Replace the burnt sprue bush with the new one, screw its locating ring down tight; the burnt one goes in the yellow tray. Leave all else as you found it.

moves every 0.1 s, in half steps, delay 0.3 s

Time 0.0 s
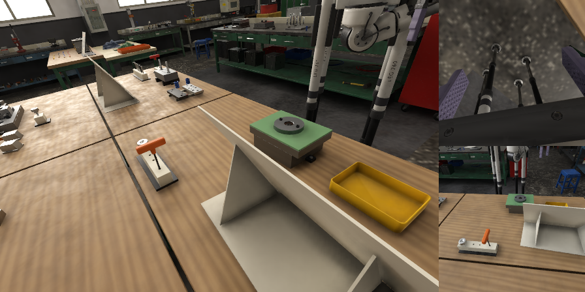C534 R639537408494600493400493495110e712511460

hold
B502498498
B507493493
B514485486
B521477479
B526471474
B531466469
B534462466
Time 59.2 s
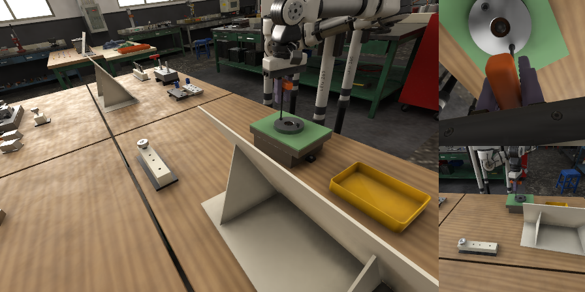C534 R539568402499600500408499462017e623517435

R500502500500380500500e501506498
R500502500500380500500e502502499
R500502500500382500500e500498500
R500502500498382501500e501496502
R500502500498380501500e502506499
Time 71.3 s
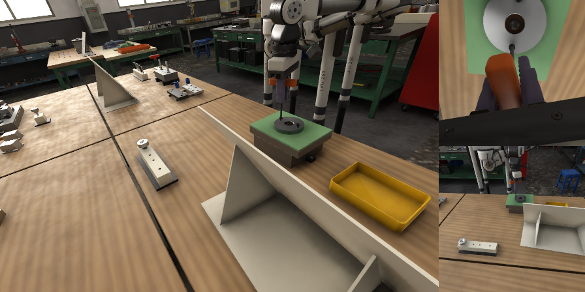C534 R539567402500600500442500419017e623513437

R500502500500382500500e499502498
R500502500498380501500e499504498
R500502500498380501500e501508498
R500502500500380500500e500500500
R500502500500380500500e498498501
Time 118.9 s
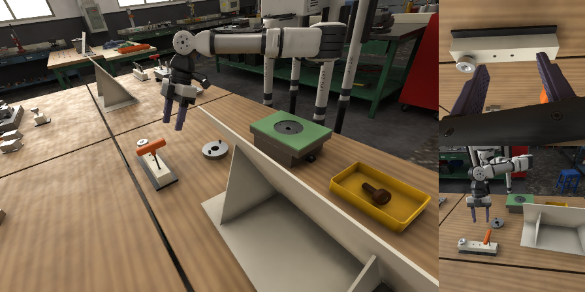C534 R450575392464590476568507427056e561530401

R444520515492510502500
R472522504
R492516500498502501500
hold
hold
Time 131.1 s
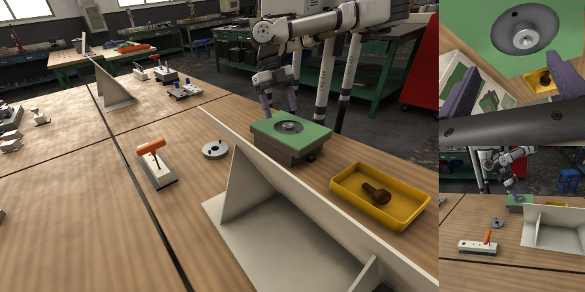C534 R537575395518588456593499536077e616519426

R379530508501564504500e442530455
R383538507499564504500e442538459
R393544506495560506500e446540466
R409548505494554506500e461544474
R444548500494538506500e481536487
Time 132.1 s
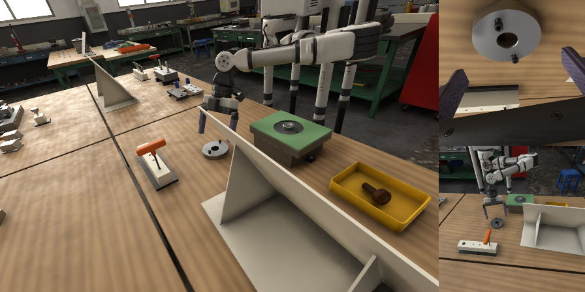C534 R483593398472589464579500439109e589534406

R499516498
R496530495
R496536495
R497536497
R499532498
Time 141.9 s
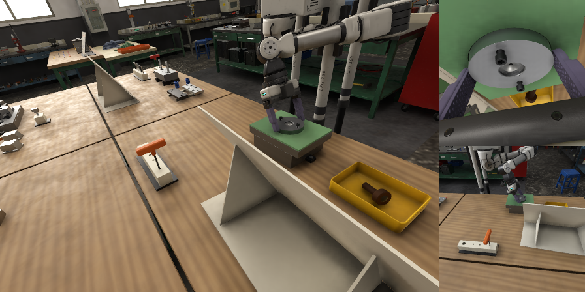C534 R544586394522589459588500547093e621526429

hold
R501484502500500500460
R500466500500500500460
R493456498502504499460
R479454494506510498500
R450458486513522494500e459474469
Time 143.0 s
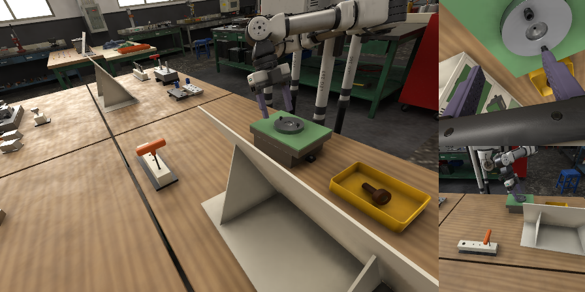C534 R531572391519592465595491529066e612519423

R386484470519544494500e399500456
R386486468518544497500e399502464
R386488468516546499500e399508470
R386488468516546499500e394512476
R386490470516546499500e392512483
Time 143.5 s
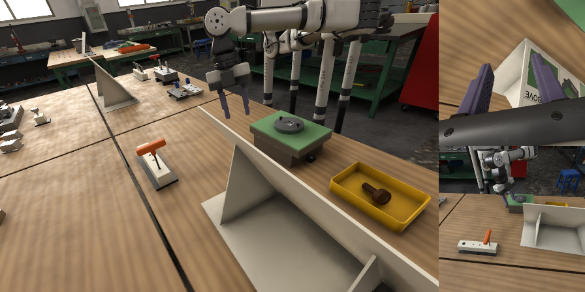C534 R501567383513597477598484486045e586518408

R386494470515546502500e390514490
R386496468513546502500e389516498
R388496467514546504500e383514507
R392500468512544505500e386514516
R403506471510540505500e390514523
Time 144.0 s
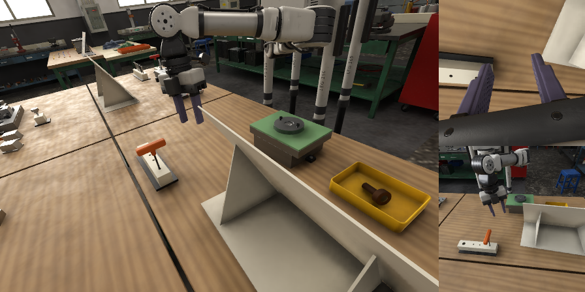C534 R473565376507599489585489448045e556521402

R427512479506530505500
R452516485503520503500
R478510490501510502500
R494504495
hold
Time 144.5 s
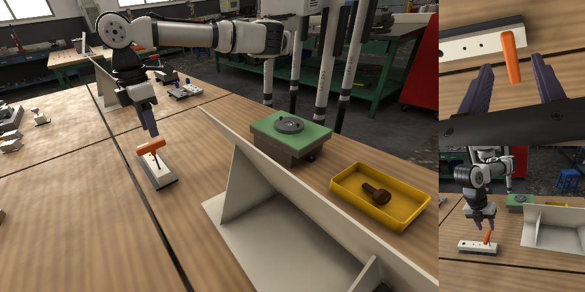C534 R445566368501600500558500419045e526525407

hold
hold
hold
R499520498506502500491
R499540498511504501500
R500554500511504501500
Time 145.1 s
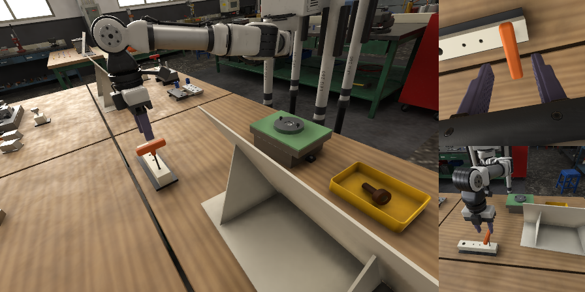C534 R444567368500600500556500417045e523526408

R501558502506502500500
R501560504
R499562504e510526493
R499558502e511524495
R501548502e507520496
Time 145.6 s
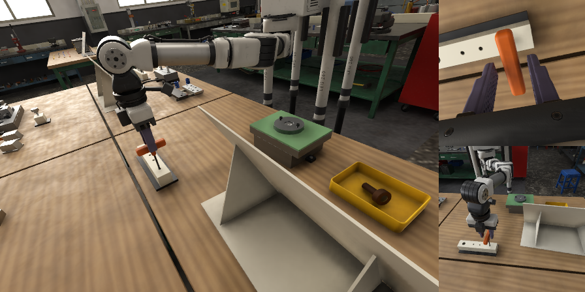C534 R444577368500600507554506416036e522532407

R501528502
hold
hold
hold
R500500500500500500464
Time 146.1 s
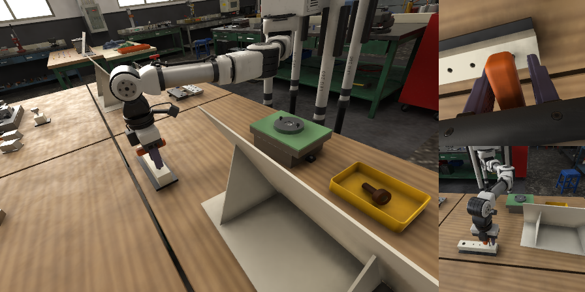C534 R443591368500600507554506416036e524538406

hold
hold
hold
hold
hold
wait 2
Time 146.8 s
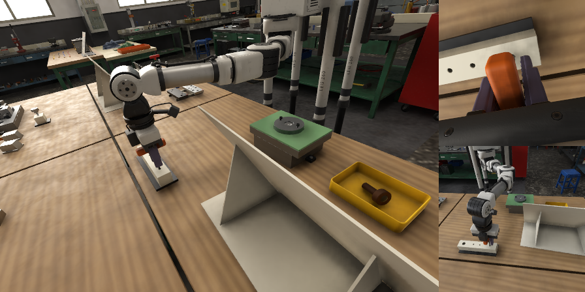C534 R443591369500600507554506416018e524538406

R500482500
R500462500
R500450500
R504446501500496500500
R523444506500478500500
R547444509499456498500
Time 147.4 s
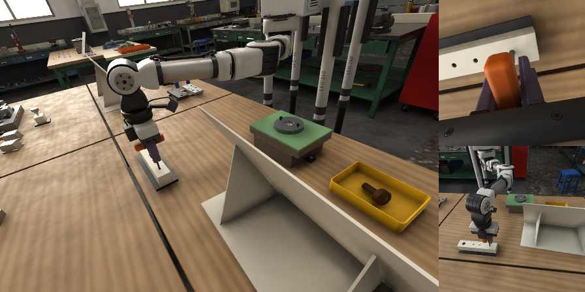C534 R444586368500600507554506416017e524537406

R577446512499438496500e588468479
R600452518501428496500e613468480
R613460522501422496500e623472485
R618466523501422496500e622476494
R620470522501422496500e620480503
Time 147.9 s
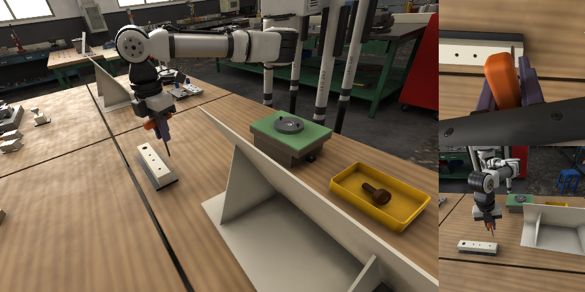C534 R456571371499600505580504440017e535530403

R620472522501420498500e619480512
R620474522501420498500e615478521
R620476522501422496500e614474532
R620478522499422496500
R619480520499420498500
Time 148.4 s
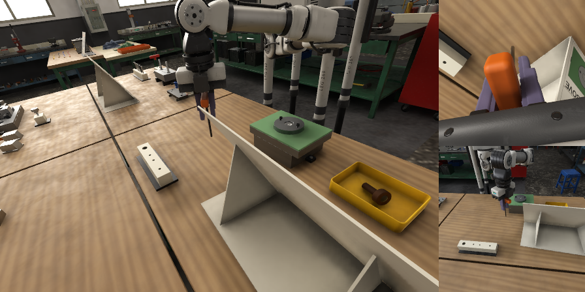C534 R487562376499600503600501509017e568523403

R622482521499420498500
R622484521499422498500e604478567
R622486521499422498500e598476575
R619490520500422500500e592480581
R606496520500430500500
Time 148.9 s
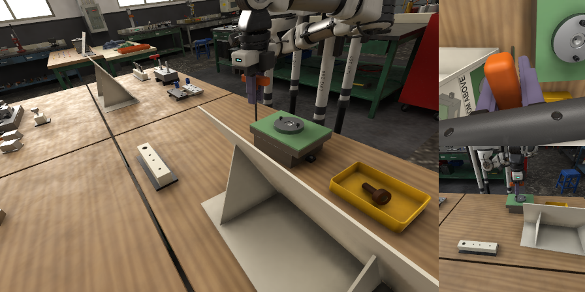C534 R519556382500600501568499573017e598518414

R589504517500442500500
R557516510499462498500
R528522504499478498500
R511516501
hold
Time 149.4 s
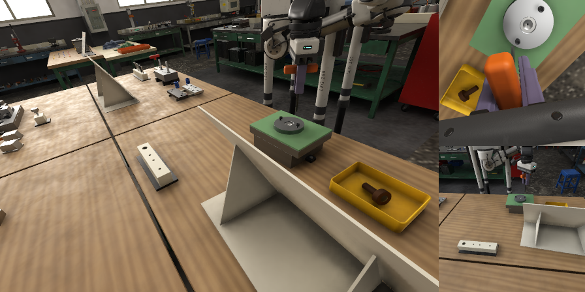C534 R547555387499600500512500599017e621514434

hold
hold
R494516502
R493532504
R494536506
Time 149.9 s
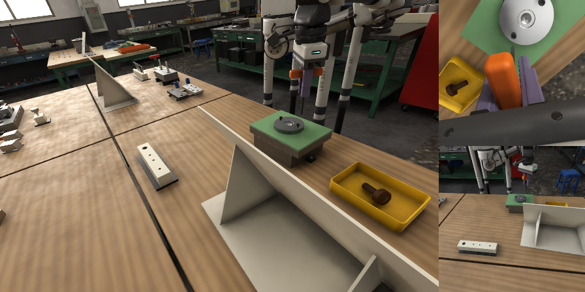C534 R549558387500600500506500600017e623515437

R495530504e504510499
R497522503501500502500e502506499
R498516501500506500500e502506499
R500508500500542500500e503518495
R500506500500582500500e503532491
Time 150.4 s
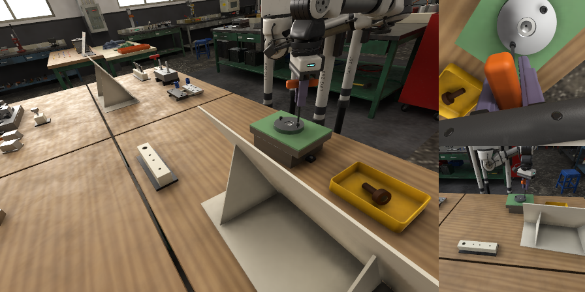C534 R548566388500600500506500600017e624517436

R499506498500600500500
R499506498500604500500e500536487
R499506498500604500500e499510496
R498506501500604500500e501498502
R498504501500604500500
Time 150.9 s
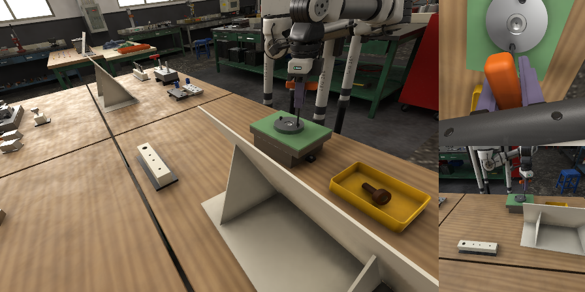C534 R548566389500600500553500585017e624523434

R498502501500604500500e502506499
R498504501501606502500e501494504
R498504501501608502500
R498504501500610500500e502502501
R498502501500612500500e501496502
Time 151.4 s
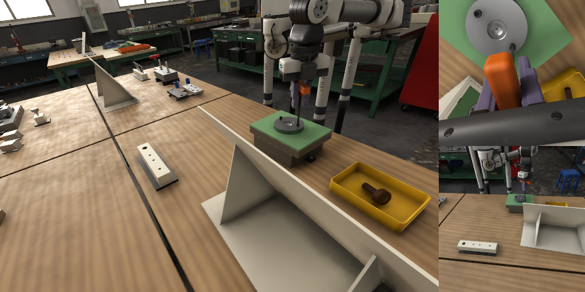C534 R548567389500600500600500505017e624525433

R498502501501612502500e502506501
R499502498501610502500e501500502
R498502499501610502500e500502500
R498502499500612500500e500500500
R498502499500612500500e502500501
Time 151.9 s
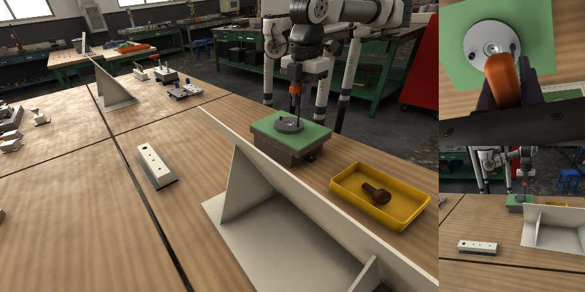C534 R548567389500600500556500417017e625525434

R498502499501610502500e501512498
R498502501501610502500e503500503
R498502501501612502500e503500503
R498502501501612502500e502508499
R498502499501610502500e500502500
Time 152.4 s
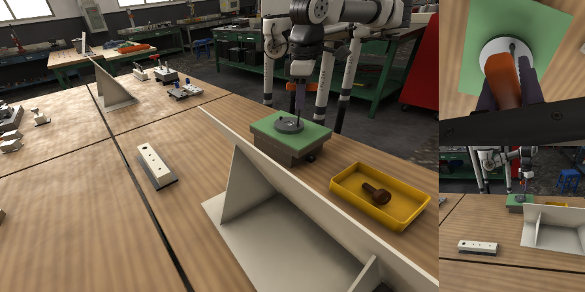C534 R548567389500600500449500414017e624525434

R498502499501610502500e499506498
R498504499500612500500e500500500
R498502499500612500500e500500500
R498502499501604502500e502508499
R498502499501564502500
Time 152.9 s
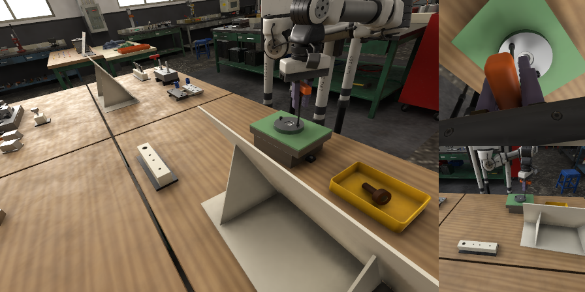C534 R548567389500600500401500490017e625525434

R498502499499524502500
hold
hold
R498496499
R499490498501492502500
